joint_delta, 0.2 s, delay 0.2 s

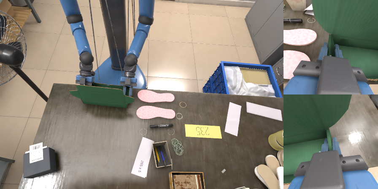R joints -24 -10 101 -30 -49 38, 514 -110 34, 76 -6 -64, -6 -100 3, 15. L joints -13 -16 103 -20 -30 21, 514 152 50, 86 -3 -50, -6 -100 -4, 24. Torso joints 658. Base. Camera 980 226 973, -47 1 -88, -6 100 5

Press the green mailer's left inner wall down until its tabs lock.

R494502474462524541498 L506538498555412457499 B500500500
